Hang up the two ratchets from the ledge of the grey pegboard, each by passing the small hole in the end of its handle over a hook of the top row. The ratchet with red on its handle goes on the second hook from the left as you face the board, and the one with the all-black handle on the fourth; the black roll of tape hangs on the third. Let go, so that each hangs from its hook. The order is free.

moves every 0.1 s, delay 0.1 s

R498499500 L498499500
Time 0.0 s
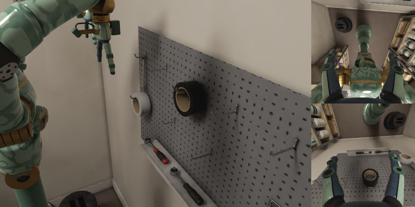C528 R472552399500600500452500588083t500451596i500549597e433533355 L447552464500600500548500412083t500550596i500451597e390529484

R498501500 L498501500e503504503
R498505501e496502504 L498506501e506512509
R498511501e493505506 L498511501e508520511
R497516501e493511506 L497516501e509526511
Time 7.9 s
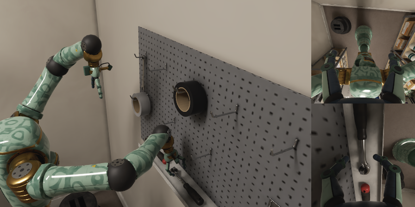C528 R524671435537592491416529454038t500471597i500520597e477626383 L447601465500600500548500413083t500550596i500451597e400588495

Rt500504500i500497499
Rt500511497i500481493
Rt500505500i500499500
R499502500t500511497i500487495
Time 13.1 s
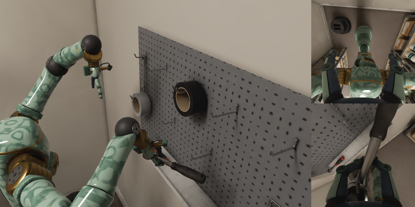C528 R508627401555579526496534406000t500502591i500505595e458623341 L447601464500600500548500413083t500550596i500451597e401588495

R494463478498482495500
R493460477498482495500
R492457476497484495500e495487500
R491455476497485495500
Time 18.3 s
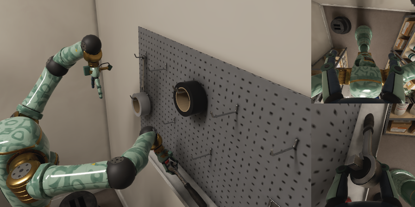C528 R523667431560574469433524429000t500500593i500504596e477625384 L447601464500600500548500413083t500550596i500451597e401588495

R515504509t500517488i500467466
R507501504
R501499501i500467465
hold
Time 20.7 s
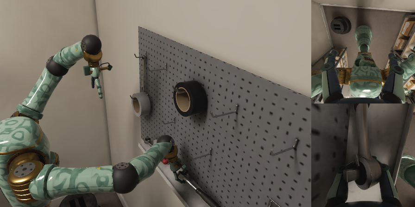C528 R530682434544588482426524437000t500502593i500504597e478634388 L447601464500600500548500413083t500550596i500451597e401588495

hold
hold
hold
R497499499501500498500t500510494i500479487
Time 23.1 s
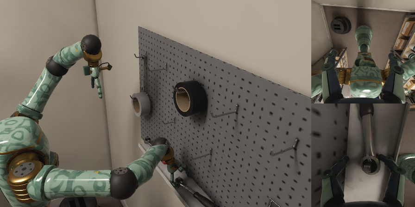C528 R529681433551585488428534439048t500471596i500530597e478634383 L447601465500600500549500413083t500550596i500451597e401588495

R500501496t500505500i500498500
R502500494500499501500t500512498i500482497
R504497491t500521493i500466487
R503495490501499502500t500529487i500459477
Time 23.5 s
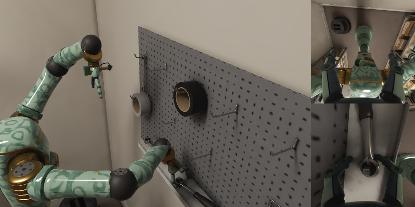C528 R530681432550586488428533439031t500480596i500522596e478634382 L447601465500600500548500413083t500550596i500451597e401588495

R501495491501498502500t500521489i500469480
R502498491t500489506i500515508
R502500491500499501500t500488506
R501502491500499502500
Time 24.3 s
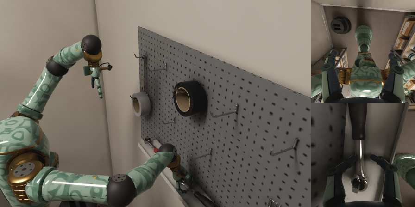C528 R533681424546588491429531437023t500483596i500517597e477634376 L447601464500600500548500413083t500550596i500451597e401588495

R500506500
R500506501
Rt500502500
Rt500503500i500504502
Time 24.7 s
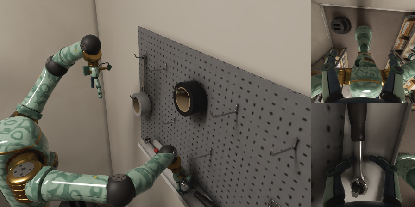C528 R533683424547588491429531437022t500481597i500513595e477634377 L446601464500600500548500413083t500550596i500451597e401588495

Ri500505503
Rt500504499i500506503
Rt500502499i500501503
Ri500499502
Rt500501500
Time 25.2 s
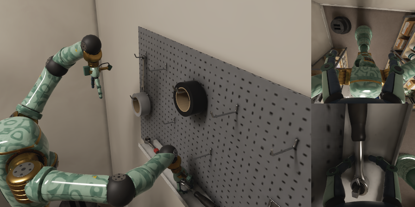C528 R533683424546588491429531437021t500481597i500513595e477634377 L447601464500600500548500413083t500550596i500451597e401588495

Rt500501500i500499502
Ri500499502
hold
Ri500500502
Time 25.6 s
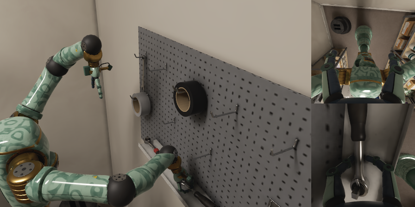C528 R533683424546588491429531437016t500481597i500507594e477635377 L447601464500600500549500413083t500550596i500451597e401588495

Ri500500502
Ri500499502
Rt500507498i500496499
Rt500519493i500483490
Rt500528485i500473477
Rt500528484i500472475
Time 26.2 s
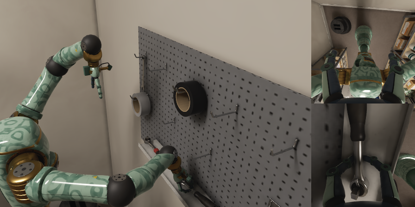C528 R533684424546588491429531437011t500482596i500504595e477635377 L447601464500600500549500413083t500550596i500451597e401588495

Rt500527484i500471474
R498499500t500524487i500474479
R498496500t500516493i500482489
R498491500t500512496i500487494
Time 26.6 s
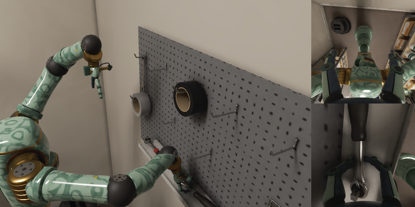C528 R533684424546588491429531437008t500485596i500504594e477635377 L447601464500600500548500413083t500550596i500451597e401588495

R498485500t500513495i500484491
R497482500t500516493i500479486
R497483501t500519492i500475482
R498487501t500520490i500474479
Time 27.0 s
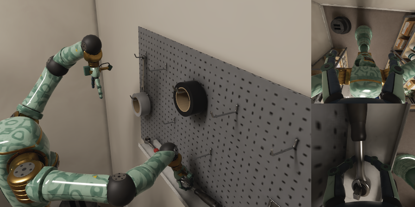C528 R533679424546588491429531437007t500486596i500504595e477633377 L447601464500600500548500413083t500550596i500451597e400588495

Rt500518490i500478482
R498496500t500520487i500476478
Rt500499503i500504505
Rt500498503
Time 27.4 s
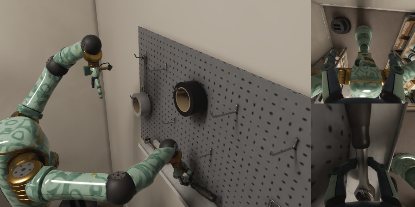C528 R533676424546588491429531437000t500492594i500497592e477632376 L447601464500600500549500413083t500550596i500451597e401588495

R498499501t500506498i500492496
R498502502500502500500t500504500i500502501
R497505502500505500500t500507497i500489494
R497507503500507500500t500516491i500477483
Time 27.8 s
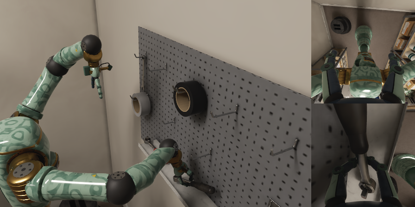C528 R533677425546588490428531438000t500492596i500501596e477632377 L447601464500600500548500413083t500550596i500451597e400588495

R497508504500508500500t500523483i500468467
R497508503500506500500t500523483
R497507501
R498505500500501500500i500470470
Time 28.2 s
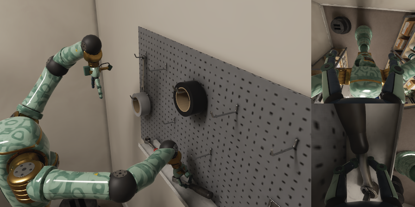C528 R533681426545588486422531445000t500494595i500499595e478633380 L447601464500600500548500413083t500550596i500451597e401588495

R498503500
R498501500
Rt500522483
hold
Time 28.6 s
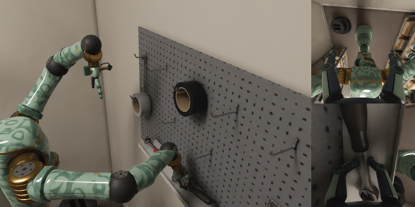C528 R533683426545588485422531446000t500494595i500499595e478634380 L447601464500600500548500413083t500550596i500451597e400588495

hold
Rt500512493i500482487
Rt500499500i500499500
Rt500497500i500502500
Rt500496500i500504500
Rt500491501i500513500
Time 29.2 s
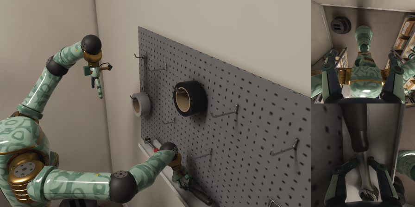C528 R533683426545588485422531446000t500492595i500501596e478634380 L447601464500600500549500413083t500550596i500451597e400588495

Rt500491501i500518500
Ri500518499
Ri500514499
Ri500511499
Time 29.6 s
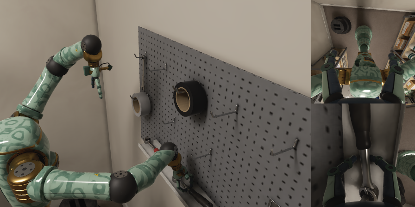C528 R533682426545588485422531446021t500483596i500515596e478634380 L447601464500600500549500413083t500550596i500451597e401588495

Rt500499500i500509500
Ri500507501
Ri500505502
Ri500504503
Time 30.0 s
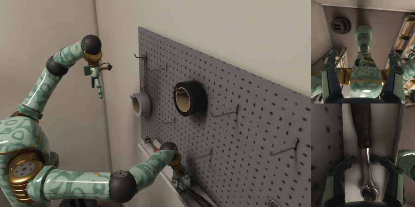C528 R533682426545588485422531446028t500482596i500521594e478634380 L447601464500600500549500413083t500550596i500451597e401588495

R498499500
Ri500503503
hold
R499500500i500502502
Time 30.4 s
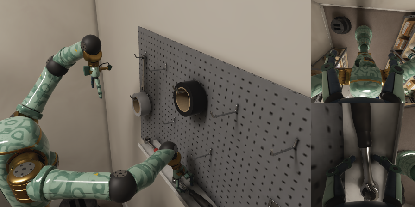C528 R533682426545588485422531446028t500482596i500521596e478634381 L447601464500600500549500413083t500550596i500451597e401588495

R499499500i500502502
Ri500501502
R499500499
Ri500500501
hold
Ri500499500
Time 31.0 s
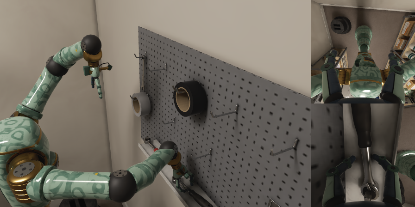C528 R533681426544588485422530446027t500482596i500520598e478634381 L447601465500600500548500413083t500550596i500451597e401588495

R498500500500499500500t500503499i500493498
R496499502501497500500t500508498i500485495
R494499503501496501500t500513496i500479491
R492500504501496501500t500499501i500501500
R493502504501497501500
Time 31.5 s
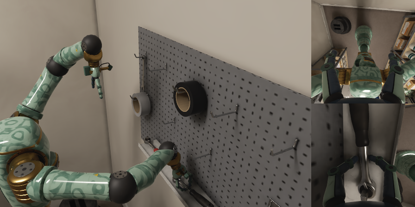C528 R532682426544589487423530443011t500489594i500510595e478634380 L447601464500600500548500413083t500550596i500451597e401588495

R494503503501498501500t500494502i500509503
R496502502t500496501i500505501
Rt500499500
hold
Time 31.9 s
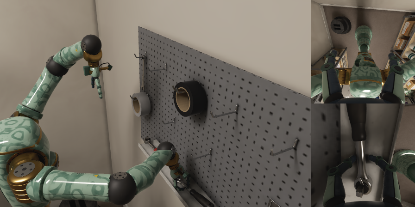C528 R530683427543590490425530441020t500482597i500513596e478634379 L447601464500600500549500413083t500550596i500451597e401588495

R498501501t500501500i500505502
Rt500501500i500506502
Rt500505500i500499502
Rt500506500i500498502
Rt500501500i500497501
Ri500497501
Ri500496501
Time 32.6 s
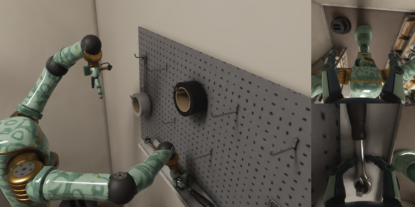C528 R530683428543590490425530441015t500484597i500510596e478634379 L447601464500600500549500413083t500550596i500451597e401588495

hold
Rt500509497i500494497
Rt500520491i500480487
Rt500528484i500470475
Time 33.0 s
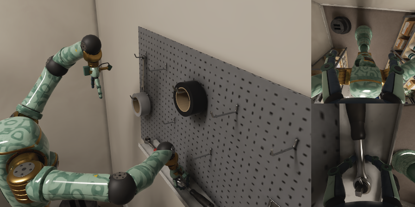C528 R530683428543590490425530441013t500484597i500507596e478634379 L447601464500600500548500413083t500550596i500451597e401588495

Rt500522489i500475483
Rt500512495i500485492
hold
R498497499
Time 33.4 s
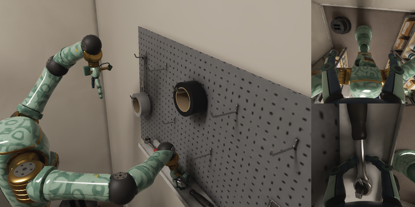C528 R530683428543590490425530441010t500487596i500507595e478635379 L447601464500600500548500413083t500550596i500451597e401588495

R498493499t500513495
R498487500
R498483501t500515493i500480488
R498483500t500518492i500477485
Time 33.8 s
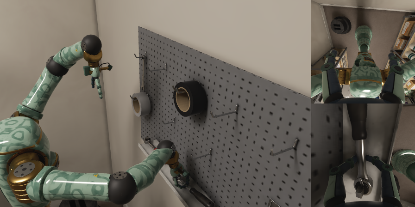C528 R530680428543590490425530441010t500487596i500508596e477634379 L447601464500600500548500413083t500550596i500451597e400588495

R498485500t500520489i500474481
R498490500t500522487i500471477
R498494500t500524485i500469473
Rt500524485i500468472
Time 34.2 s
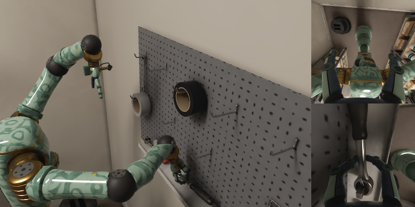C528 R530675428543590490425530441009t500488596i500508595e477631378 L447601464500600500548500413083t500550596i500451597e400588495

hold
hold
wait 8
R488491495
R478482489
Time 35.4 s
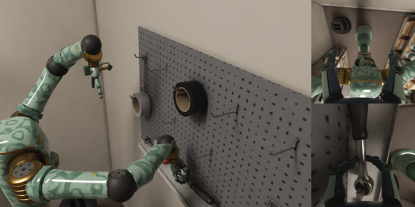C528 R530675428543590490425530441008t500488595i500507595e477631378 L447601464500600500549500413083t500550596i500451597e400588495

R470474484500498499500
R466468480499496498500
R471465478499491497500e487488468
R478465478499486496500e485490468
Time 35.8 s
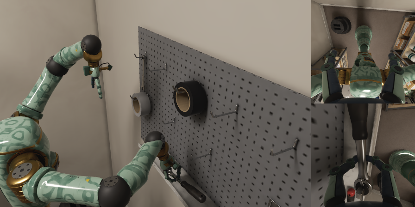C528 R519665421545589491427531439008t500488595i500507595e474627367 L447601464500600500548500413083t500550596i500451597e400588495

R485468480499483495500e485495471
R490471482499482494500e485497474
R493473483499482493500
R494475484499483494500
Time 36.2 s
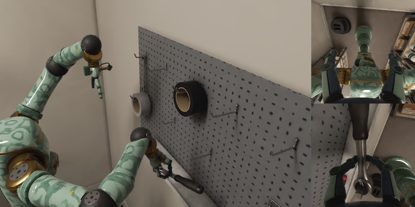C528 R513652412552585502446535424008t500488595i500507595e467624353 L447601464500600500549500413083t500550596i500451597e401588495

R495475485499483494500t500523486i500468471
R495475486499483494500
R496474485499483494500
R496473484499483494500
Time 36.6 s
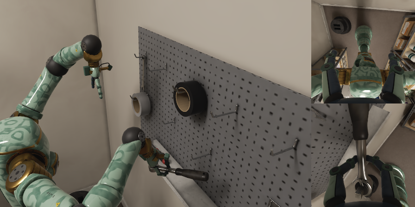C528 R511641405558580515471538412008t500488595i500507595e461625344 L447601464500600500548500413083t500550596i500451597e401588495

R495471484499482494500
R494469483499482494500
R493467482499483494500
R493464481499483494500
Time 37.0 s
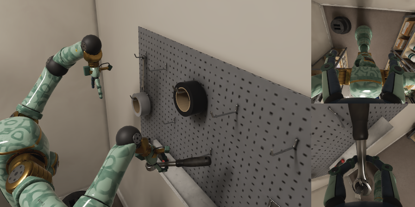C528 R510629398559575530498538408008t500488595i500507595e456627338 L447601464500600500549500413083t500550596i500451597e401588495

R492460480499483494500
R490456479499483494500
R489454478499484494500
R489453479499485494500
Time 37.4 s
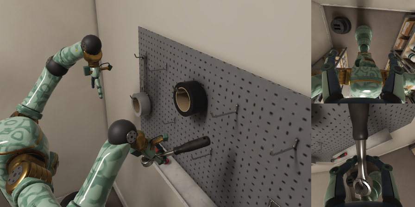C528 R507612389556570544525536410008t500488595i500507595e454626336 L447601464500600500548500413083t500550596i500451597e401588495

R490454480499487495500e502480508
R493458483499488496500
R501469492500491497500
R510482501500494498500
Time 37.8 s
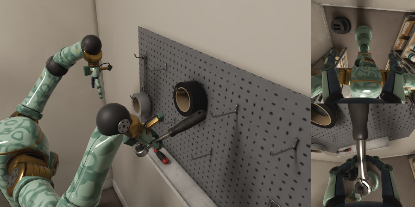C528 R504593380551567554545533417008t500488595i500507595e454618339 L447601464500600500549500413083t500550596i500451597e401588495

R514492506
R513498507
R506500505
R500499502
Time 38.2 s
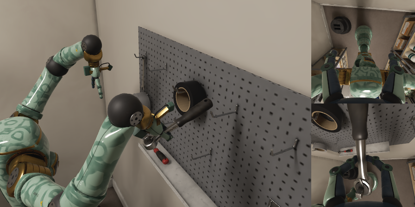C528 R510589382549566557550532420008t500488595i500507595e457613344 L447601464500600500549500413083t500550596i500451597e401588495

hold
hold
hold
hold
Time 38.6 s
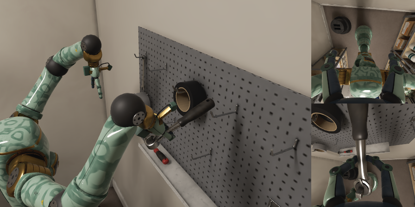C528 R511589382549566557550532420008t500488595i500507595e457613345 L447601464500600500548500413083t500550596i500451597e401588495

R497499501
R497499502
hold
hold
hold
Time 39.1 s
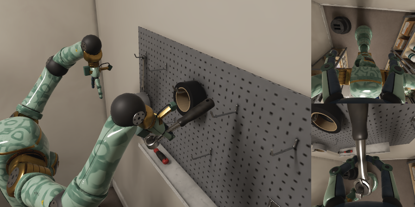C528 R511589382549566557550532420008t500488595i500507595e457613345 L447601464500600500549500413083t500550596i500451597e401588495

R498501500500499500500
R499503500
R501505501500499500500
R501506501500498501500t500523487i500468470
R500506501
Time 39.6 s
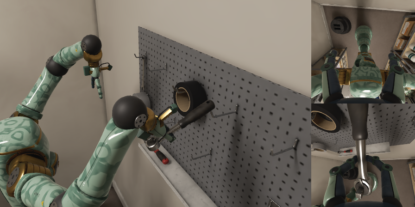C528 R511591382548566557551532420008t500488595i500507595e457614344 L447601464500600500549500413083t500550596i500451597e401588495

R500506502
R500506502
R501506502
R501507502
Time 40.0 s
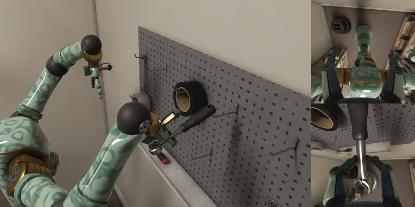C528 R513594383547566558552532421008t500488596i500507595e458616343 L447601464500600500548500413083t500550596i500451597e401588495

R501508503
R501508503501500498500
R501508502501500496500
R502508502503500495500
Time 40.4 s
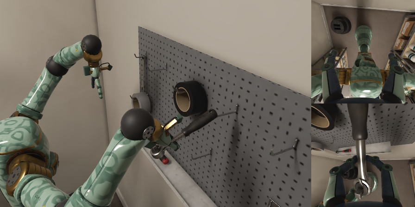C528 R514598384548566558552532421008t500488596i500507595e457619342 L447601464500600500549500413083t500550596i500451597e401588495

R502507503504500493500
R502507503504500492500
R502507503504500492500
R503507503504500492500
